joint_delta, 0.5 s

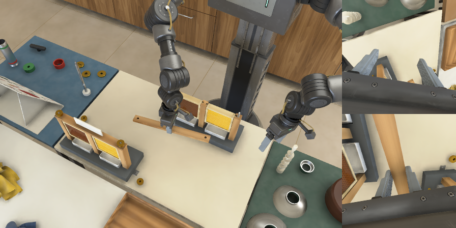R joints 85 -6 -123 53 -58 13 -131, 604 -42 156, 3 2 -100, 96 28 3, 29. L joints 83 56 -95 115 -68 -18 33, 502 335 249, 26 -10 -96, 89 -36 28, 86. Torso joints 911. Base. Camera 1153 356 1210, -47 -34 -82, -57 82 -1

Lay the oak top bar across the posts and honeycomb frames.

R589479548563444524533472 L500500500501499500502500 B500500500
